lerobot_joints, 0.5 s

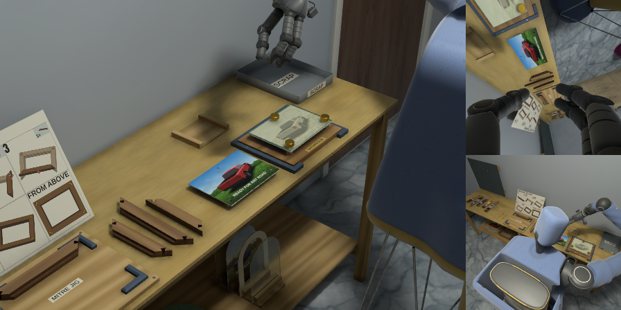R joints 87 41 -58 130 -79 17 29, 569 1 367, 1 57 -82, -92 33 22, 47, tips 0 -37 177, 15 32 178, -15 32 178. Torso joints 649. Base. Camera -495 1402 1253, 53 -63 -56, -76 -65 0
{"j1.pos": 87.3, "j2.pos": 41.4, "j3.pos": -57.6, "j4.pos": 130.4, "j5.pos": -79.1, "j6.pos": 16.6, "j7.pos": 28.9, "grip.pos": 31, "thumb_x.pos": 0.0, "thumb_y.pos": -37.3, "thumb_z.pos": 176.8, "index_x.pos": 15.2, "index_y.pos": 32.4, "index_z.pos": 178.1, "middle_x.pos": -15.2, "middle_y.pos": 32.4, "middle_z.pos": 178.1, "t1.pos": 648.8, "forward.pos": 0.0, "left.pos": 0.0, "turn_left.pos": 0.0}

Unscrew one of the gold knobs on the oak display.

{"j1.pos": 94.1, "j2.pos": 40.6, "j3.pos": -71.8, "j4.pos": 132.8, "j5.pos": -84.1, "j6.pos": 11.1, "j7.pos": 82.9, "grip.pos": 28, "thumb_x.pos": 0.0, "thumb_y.pos": -32.6, "thumb_z.pos": 176.6, "index_x.pos": 15.2, "index_y.pos": 31.4, "index_z.pos": 178.1, "middle_x.pos": -15.2, "middle_y.pos": 31.4, "middle_z.pos": 178.1, "t1.pos": 650.4, "forward.pos": 0.1, "left.pos": 0.1, "turn_left.pos": 0.0}
